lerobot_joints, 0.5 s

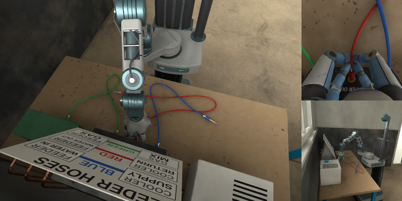R joints 49 -61 23 109 3 41 -29, 566 -61 51, 13 -2 -99, 78 62 9, 12, tips 0 -15 156, 15 0 156, 0 16 156, -15 0 156. Torso joints 585. Base. Camera 790 71 830, -45 -12 -88, -19 98 -4
{"j1.pos": 49.4, "j2.pos": -60.6, "j3.pos": 23.0, "j4.pos": 108.8, "j5.pos": 3.0, "j6.pos": 41.3, "j7.pos": -29.1, "grip.pos": 8, "thumb_x.pos": 0.0, "thumb_y.pos": -15.4, "thumb_z.pos": 156.1, "index_x.pos": 14.6, "index_y.pos": 0.0, "index_z.pos": 155.9, "middle_x.pos": 0.0, "middle_y.pos": 16.0, "middle_z.pos": 155.6, "ring_x.pos": -14.9, "ring_y.pos": 0.0, "ring_z.pos": 156.4, "t1.pos": 584.7, "forward.pos": 0.0, "left.pos": 0.0, "turn_left.pos": 0.0}

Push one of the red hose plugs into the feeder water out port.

{"j1.pos": 48.9, "j2.pos": -59.4, "j3.pos": 24.1, "j4.pos": 106.9, "j5.pos": 3.0, "j6.pos": 41.4, "j7.pos": -29.6, "grip.pos": 0, "thumb_x.pos": 0.0, "thumb_y.pos": -8.0, "thumb_z.pos": 152.6, "index_x.pos": 3.2, "index_y.pos": 0.0, "index_z.pos": 150.4, "middle_x.pos": 0.0, "middle_y.pos": 7.4, "middle_z.pos": 150.3, "ring_x.pos": -3.3, "ring_y.pos": 0.0, "ring_z.pos": 150.0, "t1.pos": 584.7, "forward.pos": 0.1, "left.pos": 0.0, "turn_left.pos": 0.0}
